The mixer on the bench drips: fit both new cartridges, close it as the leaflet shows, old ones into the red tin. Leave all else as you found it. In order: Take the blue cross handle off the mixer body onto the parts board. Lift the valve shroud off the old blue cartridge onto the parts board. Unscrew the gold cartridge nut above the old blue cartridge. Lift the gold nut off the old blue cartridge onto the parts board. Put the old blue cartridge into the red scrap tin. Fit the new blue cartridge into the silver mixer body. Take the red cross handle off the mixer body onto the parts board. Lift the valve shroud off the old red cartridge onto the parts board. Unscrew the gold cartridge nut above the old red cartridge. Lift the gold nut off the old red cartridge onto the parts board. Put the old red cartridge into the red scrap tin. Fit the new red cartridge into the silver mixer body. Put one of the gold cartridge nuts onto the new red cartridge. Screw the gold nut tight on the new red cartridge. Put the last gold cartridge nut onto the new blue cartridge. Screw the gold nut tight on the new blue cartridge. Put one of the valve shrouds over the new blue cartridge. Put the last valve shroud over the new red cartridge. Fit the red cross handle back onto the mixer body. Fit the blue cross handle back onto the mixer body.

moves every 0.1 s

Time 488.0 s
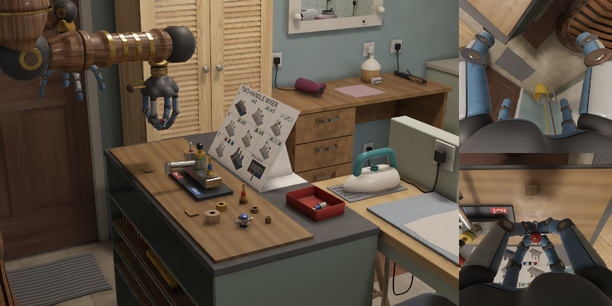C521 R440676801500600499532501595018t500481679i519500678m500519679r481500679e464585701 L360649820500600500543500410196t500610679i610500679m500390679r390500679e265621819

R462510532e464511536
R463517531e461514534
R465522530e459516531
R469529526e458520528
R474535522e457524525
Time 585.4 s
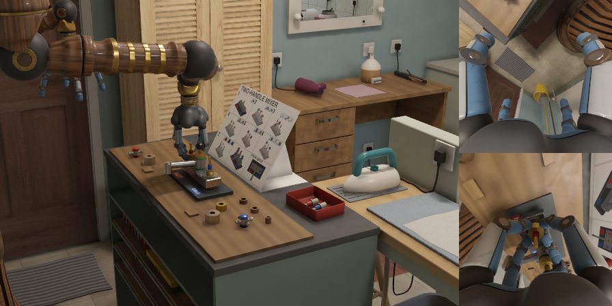C521 R470695774500600499578500438032t500475679i527498679m504527679r475503678e480591675 L360649820500600500543500410196t500610679i610500679m500390679r390500679e265621818

R499496499t500494500i504501500m498504500r493498500
R499490498t500496500i503501500m497503500r495498501
R499484498i501501500
R500474499m498500500e501485501
R500466498e502479500
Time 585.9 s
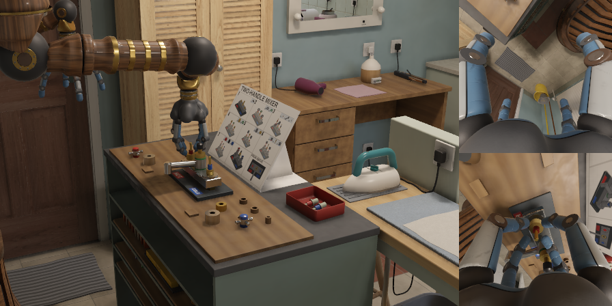C521 R470687774500600500578500438042t500469678i531499679m501531678r469500679e481587674 L360649820500600500543500410196t500610679i610500679m500390679r390500679e265621818

R500464497500499500500e503481496
R501467493500496500500e503484494
R507472482500489500500e507484484 Le501499501
R512479470500481500500e511488474
R515489459499474501500e512493465
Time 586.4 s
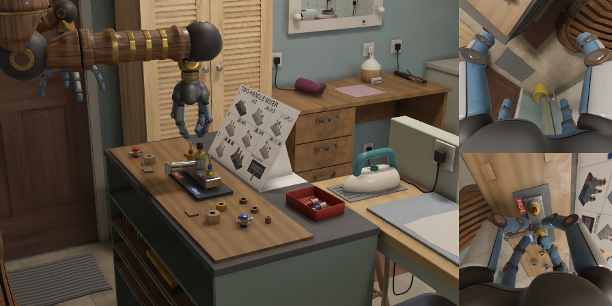C521 R472672767501600500588499452042t500469678i531500679m500531678r469500679e486577665 L360649820500600500543500410196t500610679i610500679m500390679r390500679e265621818

R518492454500469501500e512491460
R518498451500467500500
R519499452499467500500
R519502452499467501500e507500458
R518505452499468501500e504499458 Le502499500
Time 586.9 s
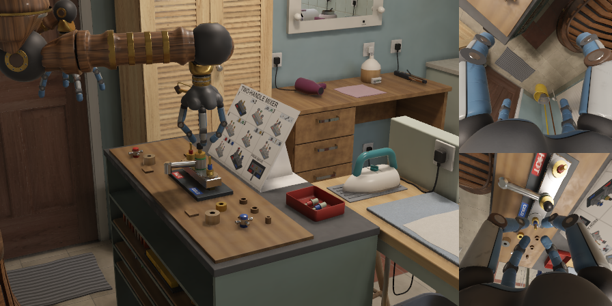C521 R483670741500600501599500513042t500469678i531500679m500531678r469500679e491574639 L360649820500600500543500410196t500610679i610500679m500390679r390500679e265620818

R518507452499468500500e502499460
R518510452499468500500e501503459
R518513454500470500500e499504461
R516520456500471500500e498508466
R514528461499474500500e498513472
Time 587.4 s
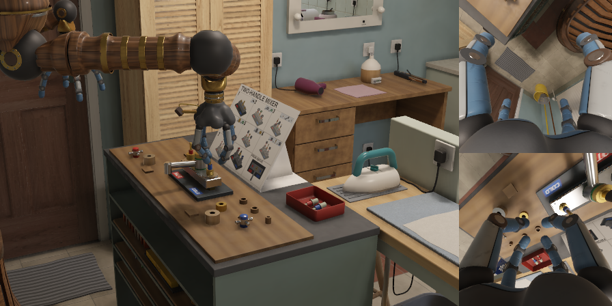C521 R493678715500600501574500567042t500469678i531500679m500531678r469500679e491575615 L360649820500600500543500410196t500610679i610500679m500390679r390500679e265621818

R512532469500479500500e497516479
R507535480499487500500e498520489
R504531490500494499500e499518499
R501524496500497499500e500514504
R499515498e500510503
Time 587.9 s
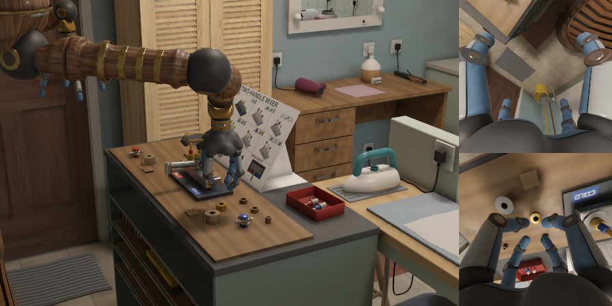C521 R497695706500600500556500583042t500469678i531500679m500531678r469500679e490584610 L360649820500600500543500410196t500610679i610500679m500390679r390500679e265621818

R499506499e500506502
R499501498500501500500e500502502
Re500501501
hold
hold
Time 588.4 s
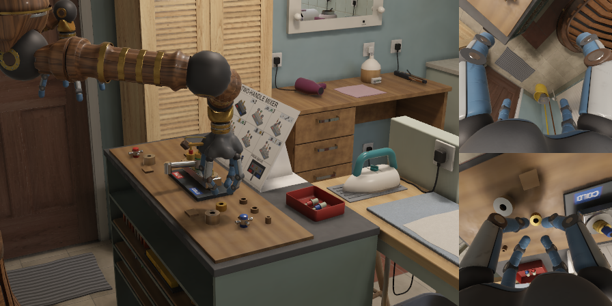C521 R497696706500600500557500582042t500469678i531500679m500531678r469500679e490585610 L360649820500600500543500410196t500610679i610500679m500390679r390500679e265621818

hold
R500507499
R499516499
R499525499e500514508
R500530500t500502500i497500500m500498500r502500500
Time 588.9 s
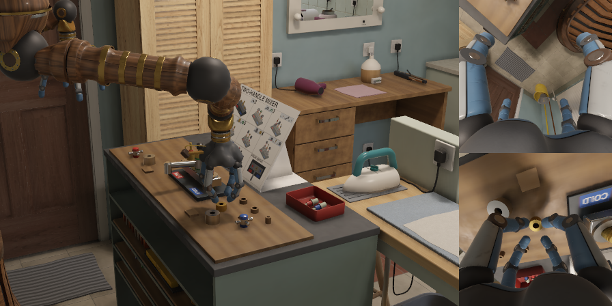C521 R497705706500600500557500582042t500469678i531500679m500531678r469500679e490589611 L360649820500600500543500410196t500610679i610500679m500390679r390500679e265621818

R499525500t500504500i495500500m500496500r505500500
R499516499m500496500
R499508498t500504500i495500500m500496500r505500500
Rt500504500i495500500m500496500r505500500
Ri498500500m500496500r505500500
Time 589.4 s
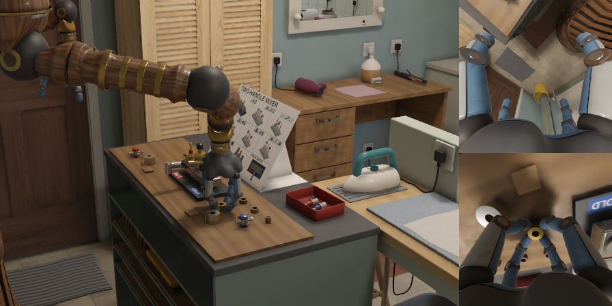C521 R497712706500600500557500582031t500475679i525500680m500526679r475500679e490595613 L360649820500600500543500410196t500610679i610500679m500390679r390500679e265621818

R500499499t500499500m500499500r501500499
Rt500504498i491500496m500493497r508500496
Rt500509495i484500492m500487493r514500492
R499498499
R499492499t500508496
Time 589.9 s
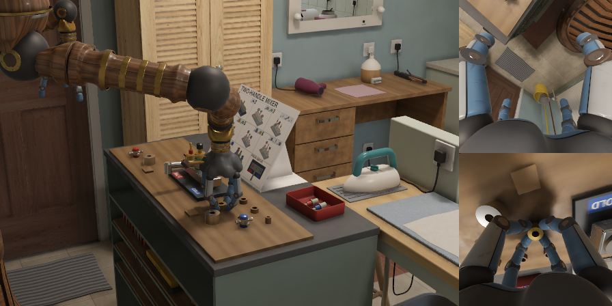C521 R497711706500600500557500582028t500476678i524500679m500524678r476500678e490595613 L360649820500600500543500410196t500610679i610500679m500390679r390500679e265621818

R499483499
R499471499500498500500r513499494e502482497
R499461500500495500500t500508496i485500492m500488494r514499493e503473499
R499454501500491500500t500509495i483500491m500486492r516499492e502471497
R499450504500487500500t500511495i481500490m501484492r518500491e502469499
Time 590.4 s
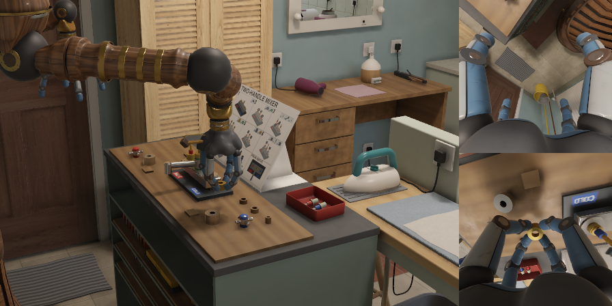C521 R496691707501600501548499588028t500476678i524500679m500523678r476500678e491583610 L360649820500600500543500410196t500610679i610500679m500390679r390500679e265621818

R498449506500479501500t500511494m501484491r518500490e501469503 Le502499502
R496450509499471501500e500471504
R496454511499463500500e500475509 Le502498500
R495461513500456500500e500481511
R496467515500453500500e501486514
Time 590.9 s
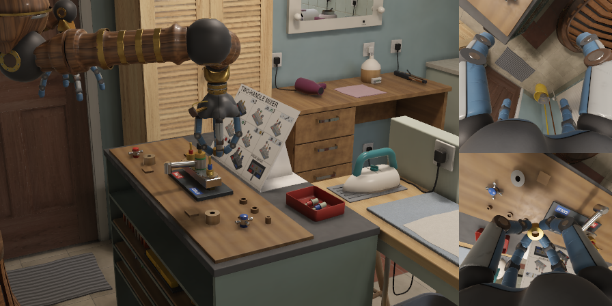C521 R495667714501600500482500598027t500476678i524500679m500523678r477500678e491567613 L360649820500600500543500410196t500610679i610500679m500390679r390500679e265621818

R494476514499453501500e501492514
R494481515500453501500e501493515
R495486514500453500500e501498514
R495489514500453499500e501500515
R495492514500453500500e501502516
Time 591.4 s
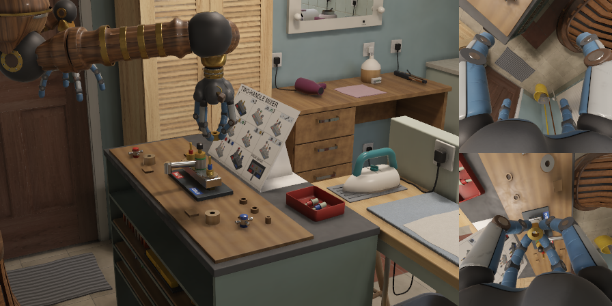C521 R492658723500600500411500545027t500476678i524500679m500523678r477500678e491564620 L360649820500600500543500410196t500610679i610500679m500390679r390500679e265621818

R495493514500453500500i481499490m501484492r518500491e501503516
R495496514500453500500e501504515
R495499514501453500500e501505517
R495500515501453500500e501506517
R495503514501454499500e501510516
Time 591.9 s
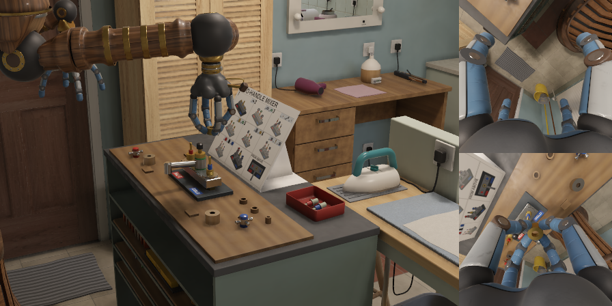C521 R489657732500600500410500456028t500476678i524499679m500523678r477500678e491566628 L360649820500600500543500410196t500610679i610500679m500390679r390500679e265621818

R494509514500453499500e501514516
R495518513500455500500e500514519
R496531512500459500500e500520518
R497540509501468500500e500526515
R497542505501482500500
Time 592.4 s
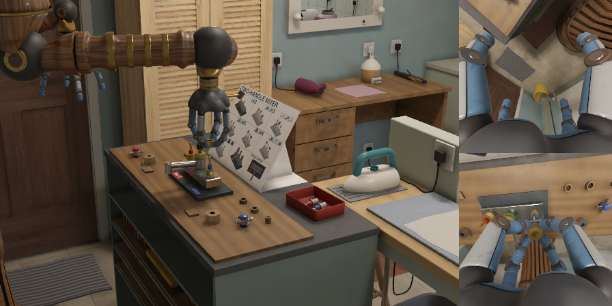C521 R487673739499600499463499407028t500476678i524499679m500523678r477500678e492576637 L360649820500600500543500410196t500610679i610500679m500390679r390500679e265621819

R498540500501493499500
R499531499
R499522498e499512503
R499515498
R500511498
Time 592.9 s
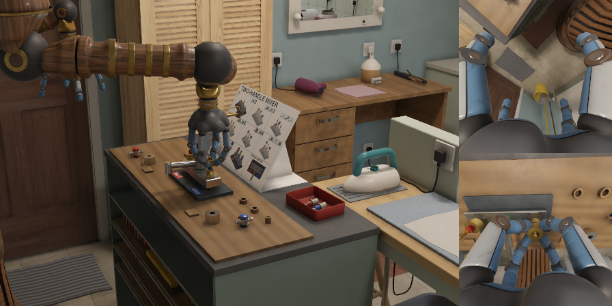C521 R487688739500600500466500406028t500476678i524499679m500523678r477500678e491585639 L360649820500600500543500410196t500610679i610500679m500390679r390500679e265621818

R500505498
hold
hold
R499499499500499500500
hold
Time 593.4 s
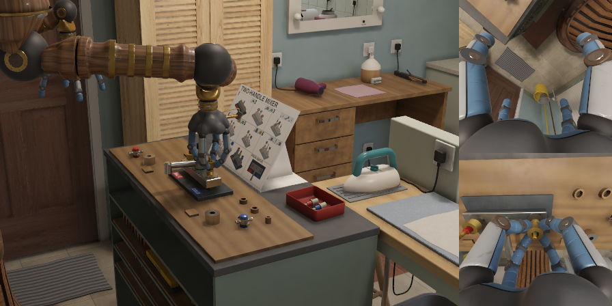C521 R487689739500600500467500406028t500476678i524499679m500523678r477500678e491586639 L360649820500600500543500410196t500610679i610500679m500390679r390500679e265621818

hold
hold
R500502499
R501505500
R500504500
R500502499
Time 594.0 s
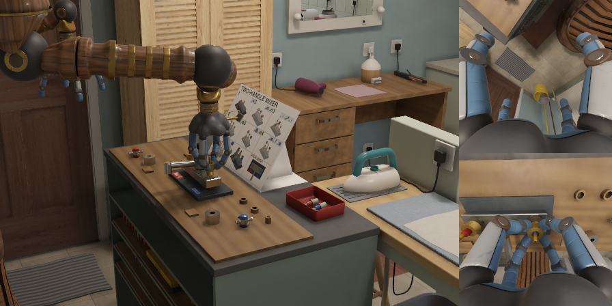C521 R487691739500600500467500406028t500476678i524499679m500523678r477500678e491587640 L360649820500600500543500410196t500610679i610500679m500390679r390500679e265621818

R499501499
Ri480499489m502484492r518499491
R498501498
hold
R499501498
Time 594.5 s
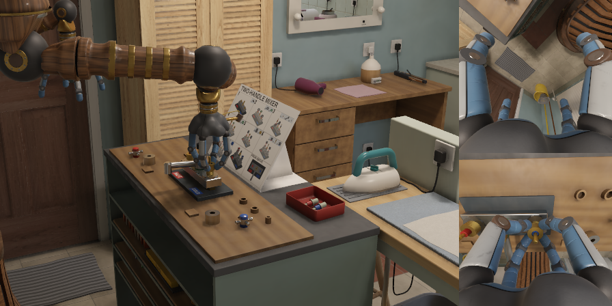C521 R487691739500600500467500406028t500476678i524499679m501523678r477500678e491588640 L360649820500600500543500410196t500610679i610500679m500390679r390500679e265621818

R500502498
hold
hold
R499499498
R499496498
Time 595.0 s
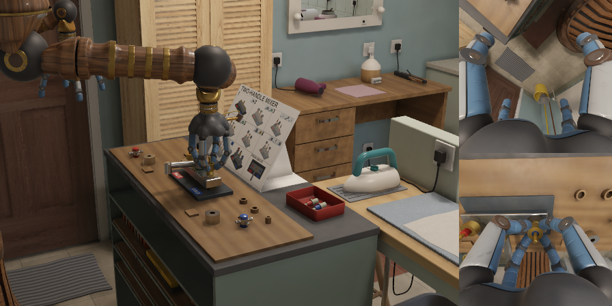C521 R487691739500600500467500406028t500476678i524499679m501523678r477500678e491588640 L360649820500600500543500410196t500610679i610500679m500390679r390500679e265621818

R500494499
R500493499
hold
Rt500512494m500485492
hold
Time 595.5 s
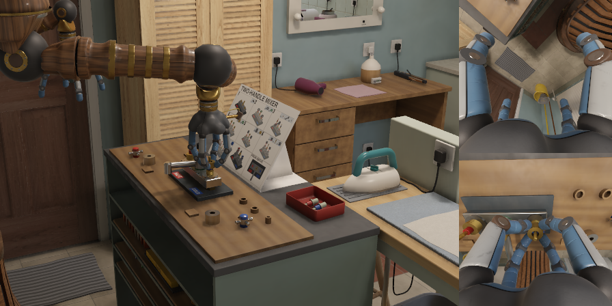C521 R487689739500600500467500406028t500476678i524499679m500523678r477500678e491587639 L360649820500600500543500410196t500610679i610500679m500390679r390500679e265621818

hold
hold
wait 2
R498502498
R498505498
R499504498
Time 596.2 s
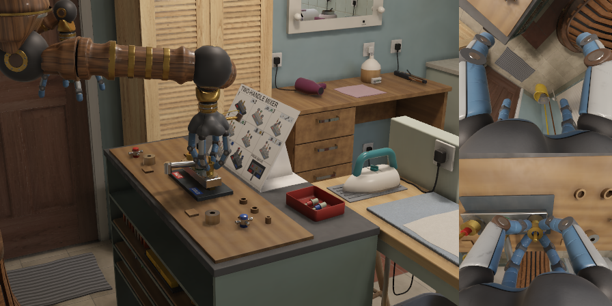C521 R487691739500600500467500406028t500476678i524499679m500523678r477500678e491588640 L360649820500600500543500410196t500610679i610500679m500390679r390500679e265621818

R500502499
hold
R499500499
R498500499
R498500498
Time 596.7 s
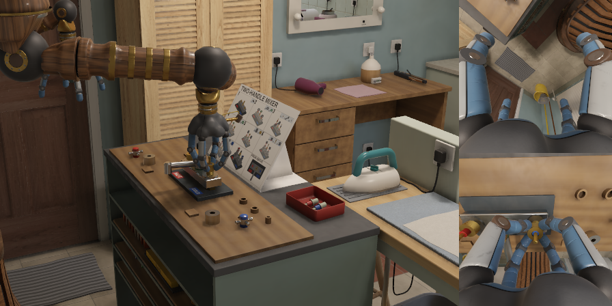C521 R487691739500600500467500406028t500476678i524499679m500523678r477500678e491588640 L360649820500600500543500410196t500610679i610500679m500390679r390500679e265621818

hold
R500500498
hold
R500499498
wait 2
R500502499t500511495i481499490m502486493r517498491
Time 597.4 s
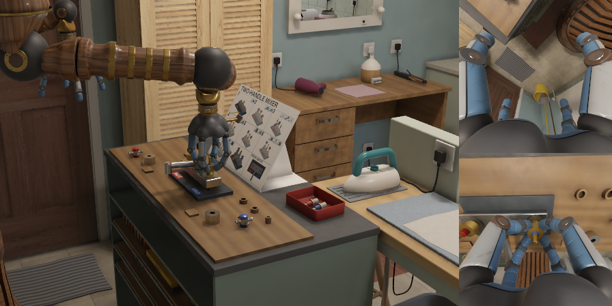C521 R487692739500600500467500406028t500476678i524499679m500523678r477500678e491589639 L360649820500600500543500410196t500610679i610500679m500390679r390500679e265621818

R500504500e499502506
R499505499t500510495i483499491m502487494r516499492e499502506
R499505499500501500500t500510495m501488494r515499492e499504504
R499502499500508500500i483499491e499505502
R499500499501516500500m501488494r514499493
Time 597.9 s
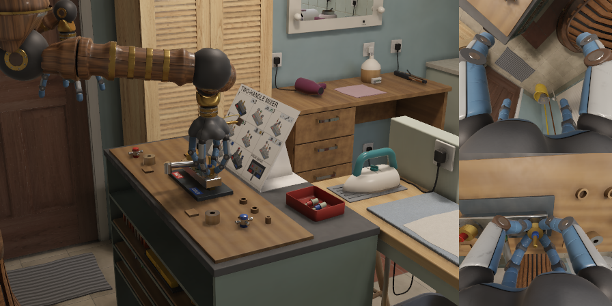C521 R487694739500600500462500408028t500476678i524499679m501523678r477500678e491590640 L360649820500600500543500410196t500610679i610500679m500390679r390500679e265621818

R500500498504523503500m501489494r514498493e500508490
R500500497508528505500
R501500496510533508500t500509496i484499492e500516470
R501499496510537510500
R500499497505540509500
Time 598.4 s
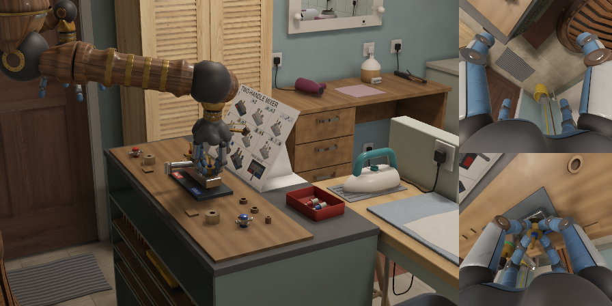C521 R487694739493599514418502444028t500475678i523498677m500523678r475500679e490596628 L360649820500600500543500410196t500610679i610500679m500390679r390500679e265621818

R500499498500543508500i487501494m500490495r517497491e498510493
R499499499498544508500
R499499499497544509500
R499499499497545509500e498509500
R499500499497546508500i488502495m499488495
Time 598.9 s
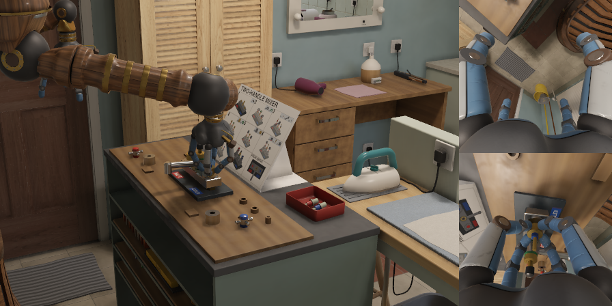C521 R487694739492598517404488525028t500477678i522498678m501524678r475500679e489601625 L360649820500600500543500410196t500610679i610500679m500390679r390500679e265621818

R499500499497546508500e498509500
R500499499497546509500m498487493
R499500499496546509500e498509502
R499500499496547509500i486502493m497486492
R499499499497547509500
